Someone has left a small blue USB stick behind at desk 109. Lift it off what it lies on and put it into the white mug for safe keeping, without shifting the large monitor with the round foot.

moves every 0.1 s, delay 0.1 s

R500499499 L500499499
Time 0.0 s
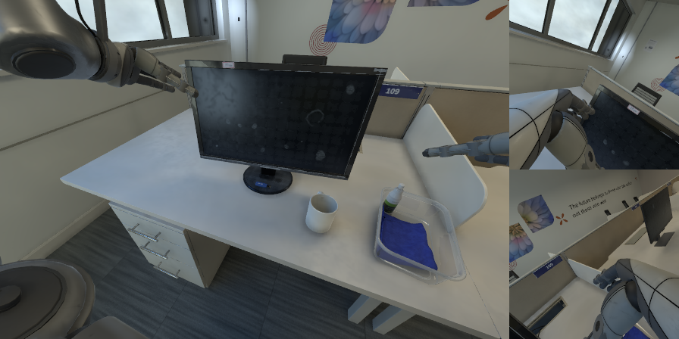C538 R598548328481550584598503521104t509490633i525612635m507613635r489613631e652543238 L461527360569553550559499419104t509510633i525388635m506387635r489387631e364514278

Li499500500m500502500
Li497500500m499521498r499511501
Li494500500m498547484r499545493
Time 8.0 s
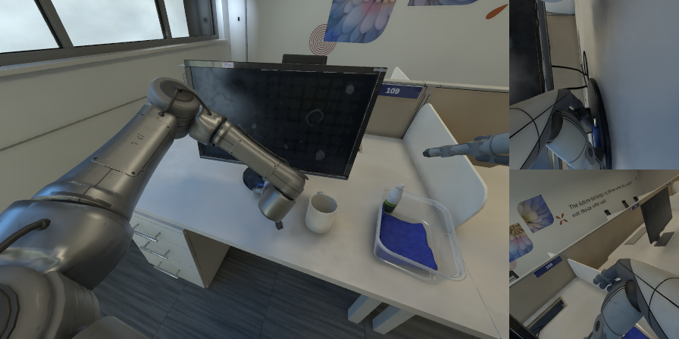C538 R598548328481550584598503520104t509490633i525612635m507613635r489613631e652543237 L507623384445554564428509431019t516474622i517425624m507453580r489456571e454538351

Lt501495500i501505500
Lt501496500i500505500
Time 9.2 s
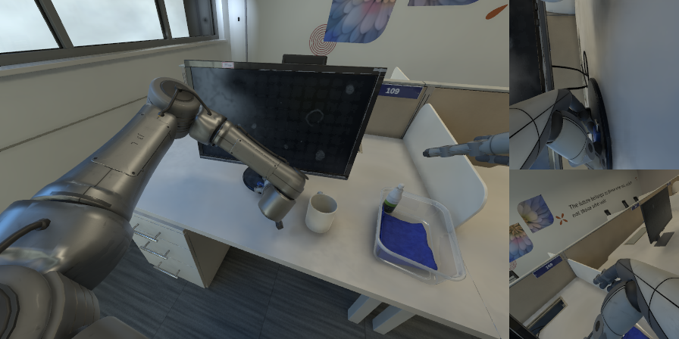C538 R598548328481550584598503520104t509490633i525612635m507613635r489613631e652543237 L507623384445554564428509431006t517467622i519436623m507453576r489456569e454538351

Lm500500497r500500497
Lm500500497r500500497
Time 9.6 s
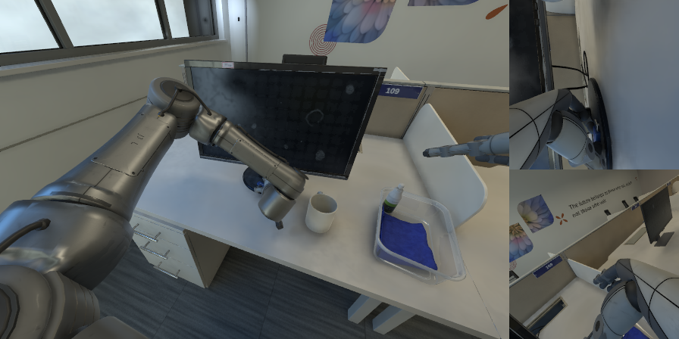C538 R598548328481550584598503520104t509490633i525612635m507613635r489613631e652543237 L507623384445554564428509431006t517467622i519436623m507453573r489456565e454538351

L499498498t501493498m500500497r500499497
L498494496i501505498m500500497r500499497
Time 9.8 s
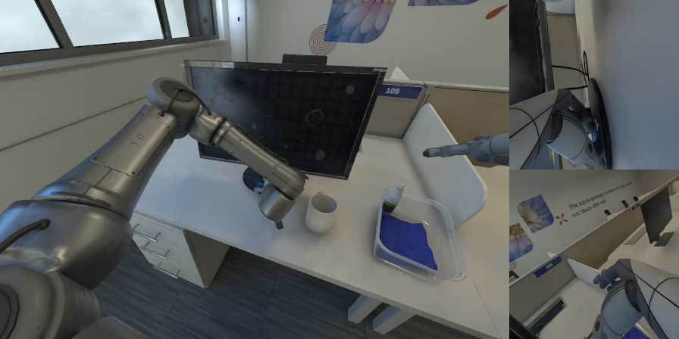C538 R598548328481550584598503520104t509490633i525612635m507613635r489613631e652543237 L507623384445554564428509431006t517467622i519436623m507453571r489456563e454538351

L499490492i500504499m500499498r500499498
L500488485t500496499i500502499r500498499
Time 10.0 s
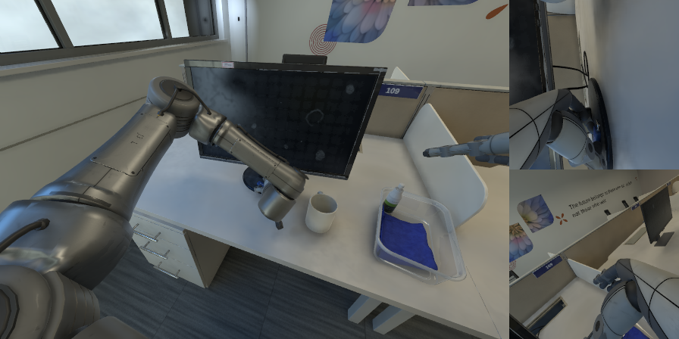C538 R598548328481550584598503520104t509490633i525612635m507613635r489613631e652543237 L507622383445554564428509431006t517466622i519436623m507453569r489455562e454537351

L501487480499499499500t500497500i500502500m500499501r500499501
L502487478496499497500m500500503r500500503
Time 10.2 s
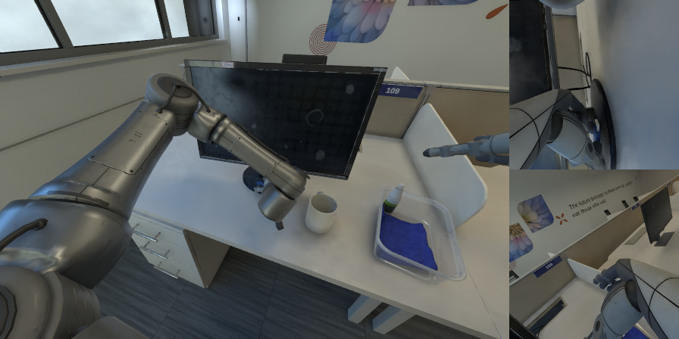C538 R597548328481550584598503520104t509490633i525612635m507613635r489613631e652543237 L507620380445554564428509431006t517466622i519436623m507452569r489454561e454535351

L504487478493499495500t500497499r500501503
L508486479489498492500t501496498i501504498
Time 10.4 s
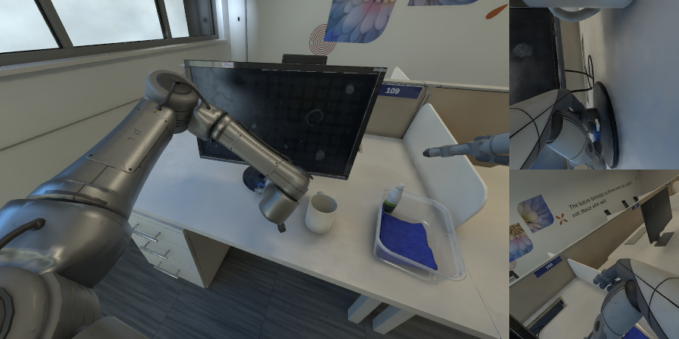C538 R597548328481550584598503520104t509490633i525612635m507613635r489613631e652543237 L508617375446558562429509430007t517466622i519435624m507452571r489454563e453533351

L514484481487498490500r500500499
L520481481486499488500t501495499i501505498m500500499
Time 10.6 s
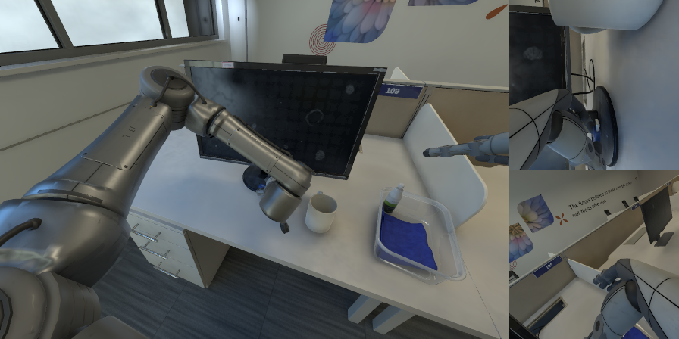C538 R597548328481550584598503521104t509490633i525612635m507613635r489613631e652543237 L510615371449566556431507428006t517466622i519436624m507452571r489455564e451531350

L524479481486499487500t501494499m500500498r500499498
L526478482485499486500i501506498m500499497r500499498
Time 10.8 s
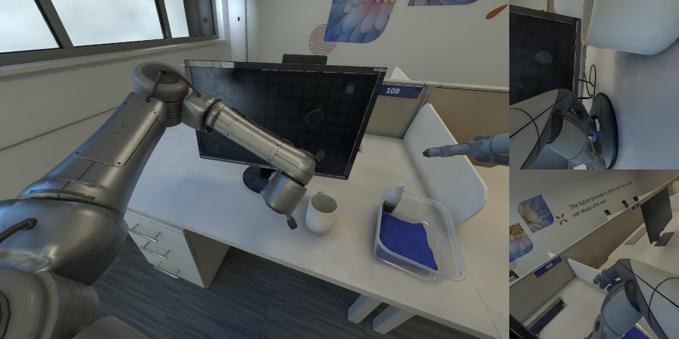C538 R597548328481550584598503521104t509490633i525612635m507613635r489613631e652543237 L515611366455575549431506428006t517466622i519436623m507452571r489455563e450529350

L528478482485499485500t501493498
L528478482485499485500t501493498
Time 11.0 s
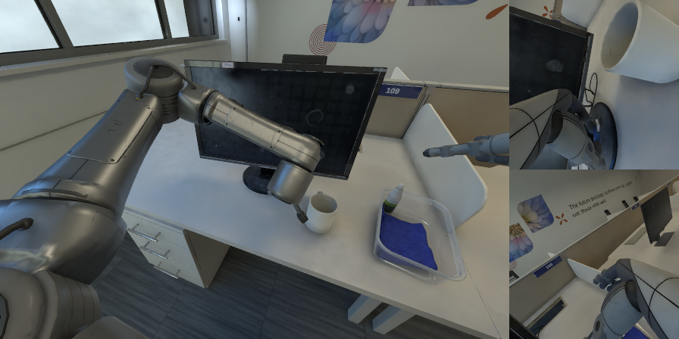C538 R597548328481550584598503520104t509490633i525612635m507613635r489613631e652543237 L521607362463583540432505426006t517466622i519436624m507452569r489454561e448528349

L528477482485499485500m500500499r500500499
L528477483485500485500
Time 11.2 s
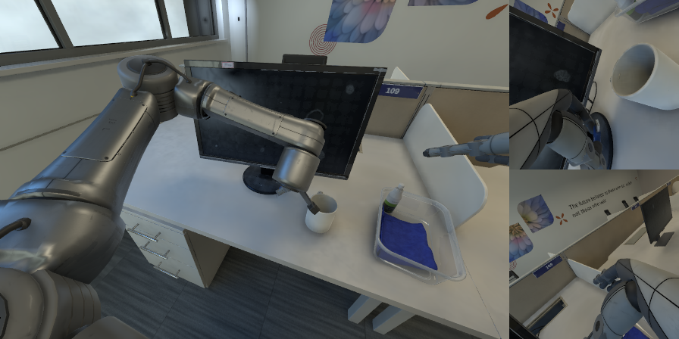C538 R598548328481550584598503520104t509490633i525612635m507613635r489613631e652543237 L528603358471591531434505425006t517466622i519436624m507451568r489454561e447527349

L527479483486500485500
L527481483485500486500
